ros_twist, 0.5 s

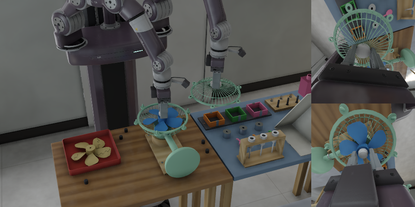R 404 95 892, 0 0 -100, -98 19 0, 38. L 384 329 967, -1 -1 -100, 87 -49 0, 42. Base. Camera 1607 -294 1792, -79 24 -56, 30 95 -3

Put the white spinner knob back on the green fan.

right_twist: {linear: {x: -0.003, y: -0.002, z: 0.003}, angular: {x: 0.00, y: 0.00, z: 2.19}}
right_gripper: {position: 0.038}
left_twist: {linear: {x: 0.000, y: 0.000, z: 0.000}, angular: {x: 0.00, y: 0.00, z: 0.00}}
left_gripper: {position: 0.032}
cmd_vel: {linear: {x: 0.000, y: 0.000}, angular: {z: 0.000}}
